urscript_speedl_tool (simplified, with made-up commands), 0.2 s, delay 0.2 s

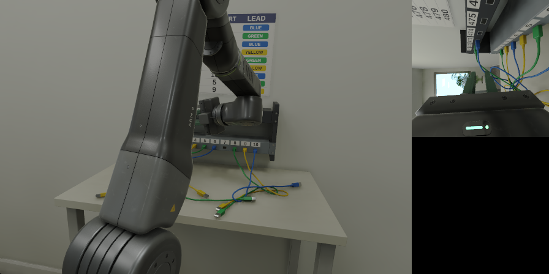R -52 127 842, -78 19 59, 23 97 -1, 20. Base. Camera 1144, 1 22 98, 100 -3 0

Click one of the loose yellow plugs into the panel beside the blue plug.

speedl(in_tool([-0.082, -0.007, -0.011, -0.42, -0.48, -0.43]), a=5)
rq_move(209)
set_base([0.000, 0.000, 0.00])
